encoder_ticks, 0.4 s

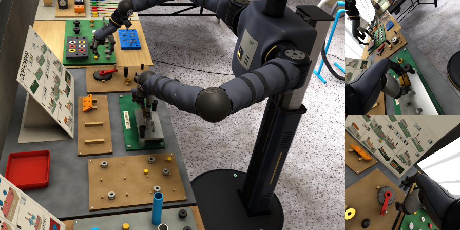R joints 95 64 -104 89 78 -45 23, 620 -367 112, 0 0 -100, 99 15 0, 42, tips 15 18 124, 24 75 125, 6 75 125, -10 40 66, -21 39 60. L joints 88 29 -106 96 108 -41 -33, 483 -5 53, -2 0 -100, -1 100 0, 31, tips 14 -22 124, 24 -68 126, 6 -69 125, -10 -42 56, -22 -42 51. Torso joints 708. Base. Camera 685 1108 890, -21 -77 -60, -97 21 8
3124,2771,870,3066,2937,1531,2315,42,15,18,124,24,75,125,6,75,125,-10,40,66,-21,39,60,3054,2376,847,3139,3272,1580,1672,31,14,-22,124,24,-68,126,6,-69,125,-10,-42,56,-22,-42,51,708,0,0,2048

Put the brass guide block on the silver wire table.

3112,2711,860,3113,2689,1360,2829,41,15,18,124,24,75,125,6,76,125,-10,41,65,-21,39,60,3060,2380,851,3143,3275,1574,1675,36,14,-19,124,24,-71,126,6,-72,125,-10,-42,56,-22,-42,51,709,0,0,2048
